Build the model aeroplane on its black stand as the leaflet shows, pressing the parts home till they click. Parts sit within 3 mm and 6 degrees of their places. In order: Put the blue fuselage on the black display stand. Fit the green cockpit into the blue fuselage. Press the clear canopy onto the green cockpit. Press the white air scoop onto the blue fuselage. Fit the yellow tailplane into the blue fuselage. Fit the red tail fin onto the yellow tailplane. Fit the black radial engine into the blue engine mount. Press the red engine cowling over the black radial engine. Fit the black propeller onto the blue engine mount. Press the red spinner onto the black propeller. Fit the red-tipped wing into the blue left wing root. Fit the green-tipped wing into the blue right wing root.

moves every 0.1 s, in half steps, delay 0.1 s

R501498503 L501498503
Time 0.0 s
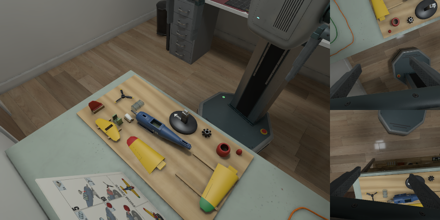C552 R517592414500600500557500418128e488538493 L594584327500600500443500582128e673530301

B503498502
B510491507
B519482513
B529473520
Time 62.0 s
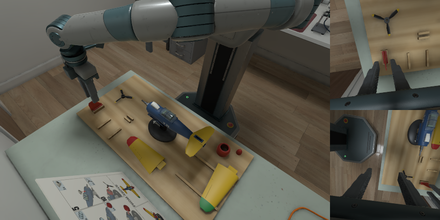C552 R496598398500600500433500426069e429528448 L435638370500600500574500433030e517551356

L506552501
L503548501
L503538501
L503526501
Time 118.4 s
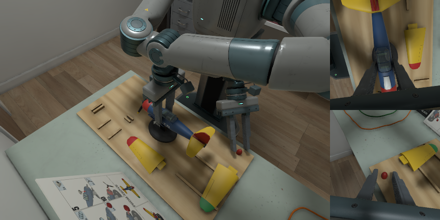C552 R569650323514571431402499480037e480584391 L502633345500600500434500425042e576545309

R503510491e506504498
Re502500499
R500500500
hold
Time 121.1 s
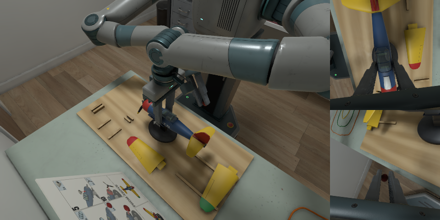C552 R539640367541573445431564534017e434601434 L502633345500600500434500425042e577545309

R362418548556576469500e430414591
R358408546551578472500e440406588
R358402546548582474500e446400590
R358404542545584473500
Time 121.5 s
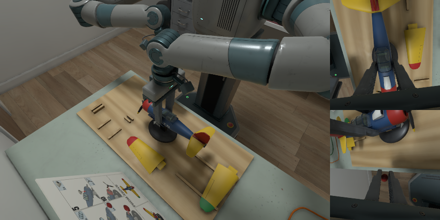C552 R521631374536580453460559570017e423589448 L502633345500600500434500425042e577545309

R370430520538582463500
R382464495532578451500
R397496469529574438500
R406516454527570430500
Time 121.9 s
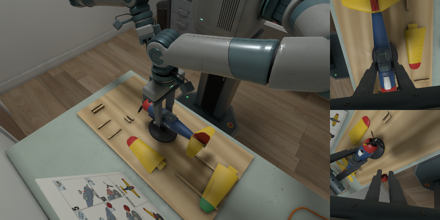C552 R498617379531585458510542590017e416579463 L502633345500600500434500425042e577546309

R413526447525564429500
R422528446523558433500
R437524455519546445500e505542533
R457516466514534460500e505530518
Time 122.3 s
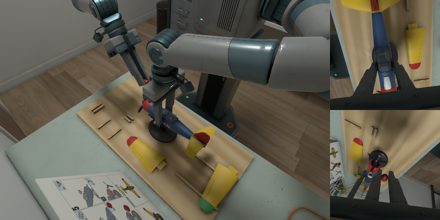C552 R484620371546577456552516584017e416588475 L502633345500600500434500425042e577546309

R475508480508520476500
hold
hold
hold
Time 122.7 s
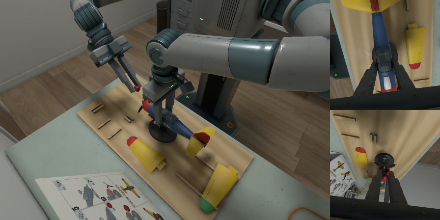C552 R478623367553571454565500576017e416592478 L502633345500600500434500425042e577545309

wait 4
R503498498
hold
hold
hold
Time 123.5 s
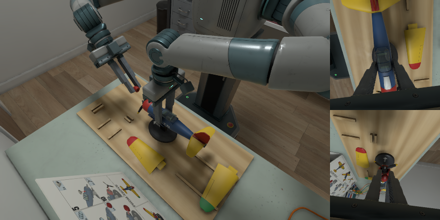C552 R478623367553571453566500575017e416592477 L502633345500600500434500425042e577545309

hold
R504506500
R504516500
R508534497
R509548496500502500500
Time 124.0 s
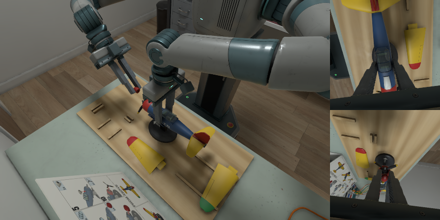C552 R478624366553571453566500575017e416592477 L502633345500600500434500425042e577545309

R511554495
R512552492
R512536492
R512520492501500502500
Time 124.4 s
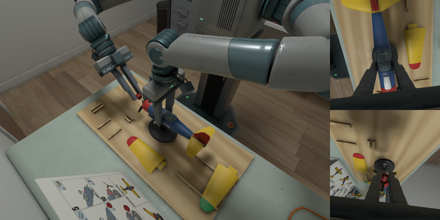C552 R479632365553570453566500575017e417596477 L502633345500600500434500425042e577545309

R510506493
R510500493
R508498495
R507498496
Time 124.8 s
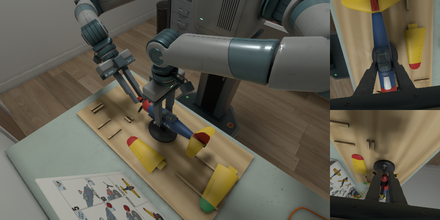C552 R480634364553571453566500575017e418598475 L502633345500600500434500425042e577545309

R507498496
R508498497
R508500497
hold
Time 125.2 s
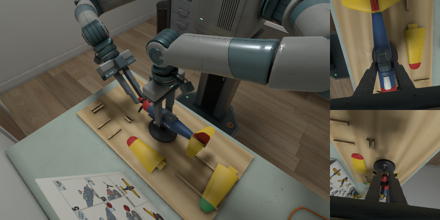C552 R481634363553571453566500575017e418598474 L502633345500600500434500425042e577545309

hold
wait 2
R505498497
R510498493 L501498502
R514498489 L498502504
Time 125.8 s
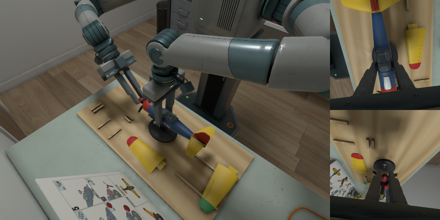C552 R482634363553571453566500575017e418598474 L502633345500600500434500425042e577545309

R516498487 L494504506
R519498485 L492506510
R522498483 L489506512
R522500483
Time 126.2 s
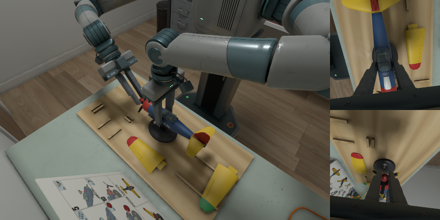C552 R482634362552572454566500575018e419598472 L502633345501600499434500425042e576545309

hold
R512498492 L494504509
R503498501 L496502505
R497498507 L499500503
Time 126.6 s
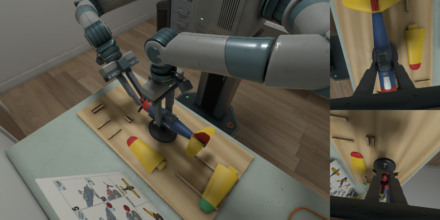C552 R483634362552572454566500575018e419598471 L502633345502600498434500425042e575545309

R492498510 L501498502
R490498511 L503498501
hold
hold
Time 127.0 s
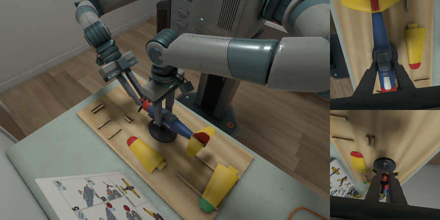C552 R483634362553571453566500575017e419598472 L502633345500600500434500425042e576546309

hold
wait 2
R496498505
R498498504501500502514 L505498497499500498525
hold
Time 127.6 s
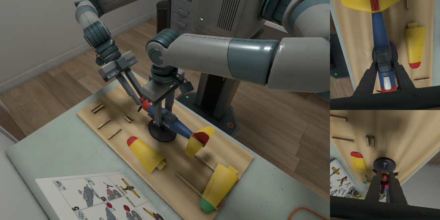C552 R483634362553571453566500575017e419598473 L502633345500600500434500425042e576546309

hold
R504498500500500500500
R503498501
R498494504 L501492502
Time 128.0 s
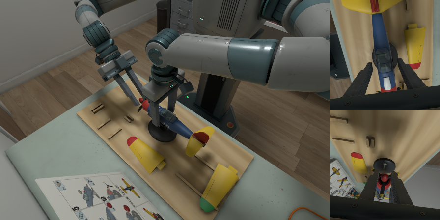C552 R482634363553571454566500575031e418598473 L502633345500600500434500425067e576546309

R492488510 L501482502
R481476519 L501466502
R470468527 L502450499500498500511
R454466525502500503500 L504440483500490500500
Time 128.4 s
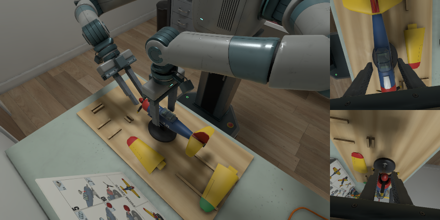C552 R481633363553571453566500575031e418597474 L502631345500600500434500425067e577545309

R438472514504500507540 L507434462500478500500
R423488473513500516540 L511440424500458500500e544470495
R413504428522500524532 L515452390500438500500
R412518386531500533500 L517464360500422500500
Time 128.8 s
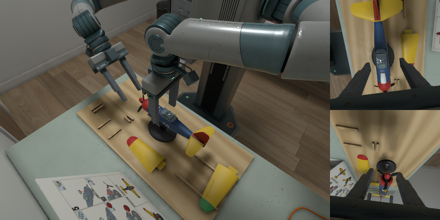C552 R473629366551573455566500575072e417593477 L503621340500600500441500419078e580540309

R418526362535502539500 L520472347500414500500
R453536354538502544500 L526478341498410501500
R496540357541502549500 L532482343498408501500
R553540375540502551500 L543494353498406501500e544506491
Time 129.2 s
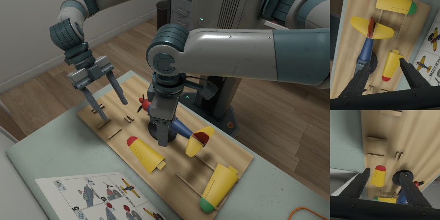C552 R460633347537587469566499575078e421585452 L505617318501600501480501402078e589539307

R596538398539502549500 L559510367498406501500
R623536421534502545500 L583536392497410499500
R626532437528502539500 L604558421497416499500
R607524455522500531500 L621580455497428499500
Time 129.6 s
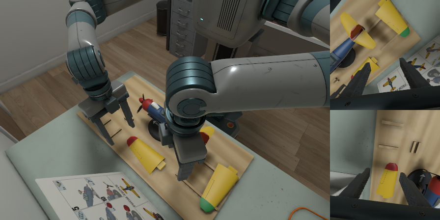C552 R470639329515598489567498575078e439577420 L513618297500600501529501404078e597540306

R578516469515500524500 L627592482497438499500
R546508482509500513500 L624594501497448499500e608542494
L615588512500454500500e597540499
L591570512500466500500
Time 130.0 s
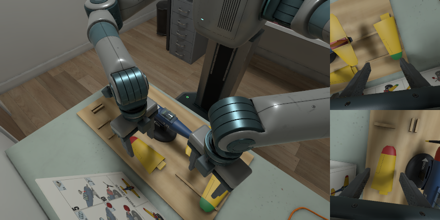C552 R485643323501600499567500574078e455574404 L532631291500600500562500421078e614546304

L566550510500476500500
L539528506500486500500
L519512504
hold
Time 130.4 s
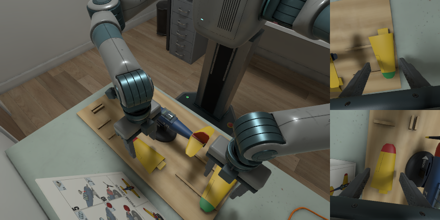C552 R485643322500600500567500574078e456574403 L544641292500600500573500432078e625550304

hold
R500498504
hold
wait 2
R498498504 L498498504
